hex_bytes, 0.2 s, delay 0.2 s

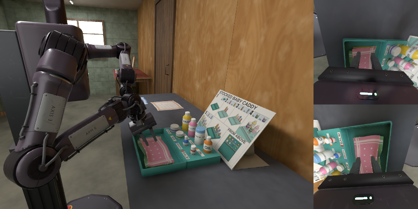R -22 386 631, 38 92 11, -88 39 -26, 32. L -77 386 821, 38 92 11, 88 -40 26, 31. Base. Camera 493, 0 32 95, 100 -1 0

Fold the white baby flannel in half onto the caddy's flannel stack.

68C6857F37357FB7E3A829779777E28DF7F6807A72800800800
